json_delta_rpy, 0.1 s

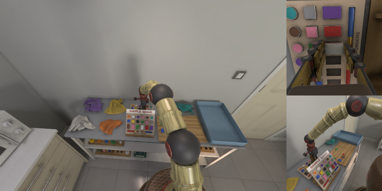R 733 17 863, -1 -1 -100, -97 26 0, 41. Base. Camera 62 175 1742, 70 -16 -69, -22 -98 0

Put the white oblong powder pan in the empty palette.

{"arm": {"position": {"x": 0.5, "y": 0.7, "z": -0.9}, "grip": 0.27}}
